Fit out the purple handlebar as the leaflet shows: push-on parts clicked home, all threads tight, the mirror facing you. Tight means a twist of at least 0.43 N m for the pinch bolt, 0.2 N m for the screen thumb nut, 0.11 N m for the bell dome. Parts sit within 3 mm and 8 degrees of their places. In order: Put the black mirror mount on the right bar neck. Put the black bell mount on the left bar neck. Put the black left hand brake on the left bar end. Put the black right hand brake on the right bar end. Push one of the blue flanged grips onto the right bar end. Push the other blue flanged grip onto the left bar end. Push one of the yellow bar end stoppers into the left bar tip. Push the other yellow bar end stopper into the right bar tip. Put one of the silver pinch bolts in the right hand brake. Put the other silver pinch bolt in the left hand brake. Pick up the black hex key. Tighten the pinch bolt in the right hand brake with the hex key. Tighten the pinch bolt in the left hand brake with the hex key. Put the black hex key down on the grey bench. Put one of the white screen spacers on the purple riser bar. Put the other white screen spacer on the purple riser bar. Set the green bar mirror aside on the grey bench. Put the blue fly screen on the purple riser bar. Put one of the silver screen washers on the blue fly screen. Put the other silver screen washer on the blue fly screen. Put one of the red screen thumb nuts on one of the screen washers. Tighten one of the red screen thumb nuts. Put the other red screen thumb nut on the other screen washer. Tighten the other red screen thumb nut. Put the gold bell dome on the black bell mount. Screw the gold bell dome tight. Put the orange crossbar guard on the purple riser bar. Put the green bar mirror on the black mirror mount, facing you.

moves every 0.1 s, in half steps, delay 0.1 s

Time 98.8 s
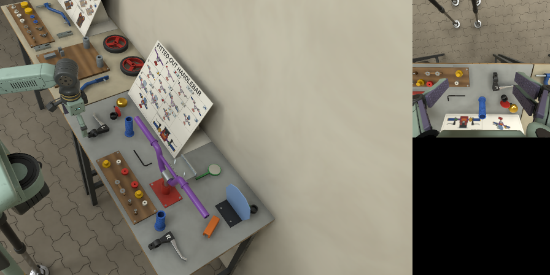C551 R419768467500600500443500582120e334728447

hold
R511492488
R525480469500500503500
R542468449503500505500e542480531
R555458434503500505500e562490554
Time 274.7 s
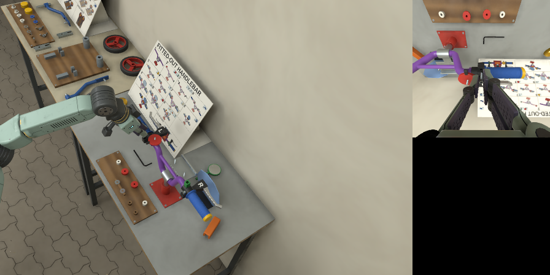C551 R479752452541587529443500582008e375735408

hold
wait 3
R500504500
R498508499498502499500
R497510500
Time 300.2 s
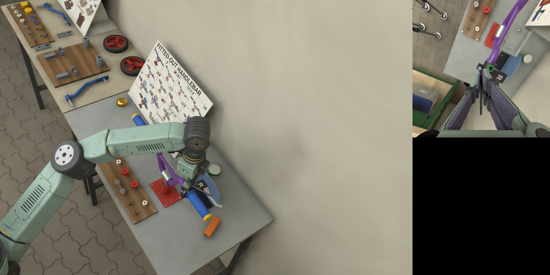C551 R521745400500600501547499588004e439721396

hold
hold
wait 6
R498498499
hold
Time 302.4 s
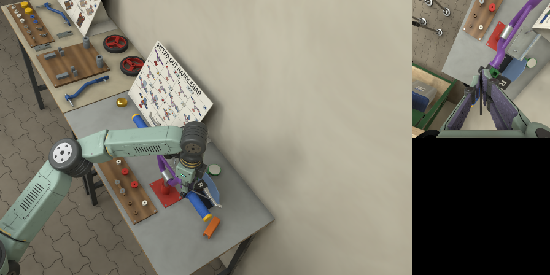C551 R520750399500600499544500590004e436724399

R500506500500512500500
hold
hold
R500502500
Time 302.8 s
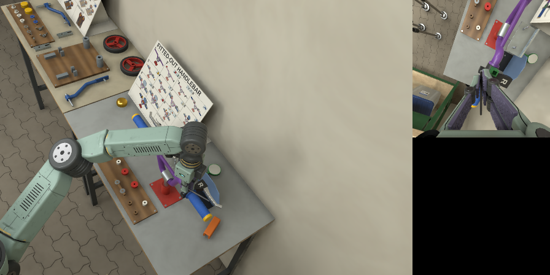C551 R520750399501600500550500587004e436724400

R500500500
R502500501
R503500503
hold
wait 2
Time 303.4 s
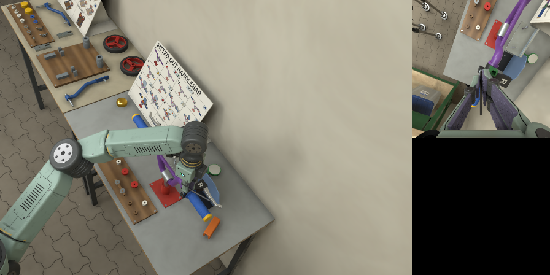C551 R520750400500600499550500587004e436724399

R498496499
R498492499500498500500
R498482499500494500500
R500474500500488500500
R500476500500490500500
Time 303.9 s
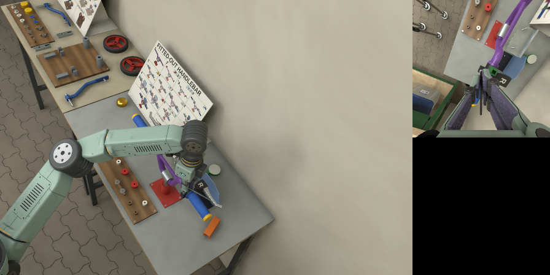C551 R520749399500600499549500587004e436723399

R500486500500494500500
hold
hold
hold
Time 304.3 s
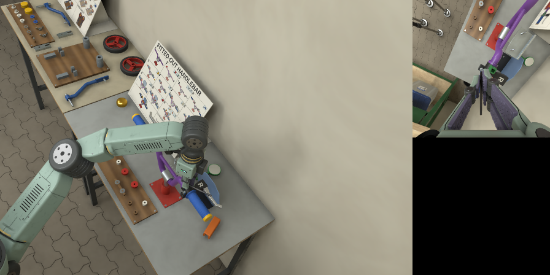C551 R520745400500600499543500590004e437721397

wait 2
R500510500500506500500
R502520501502510501500
R502522501502502501500
R500516500500494500500
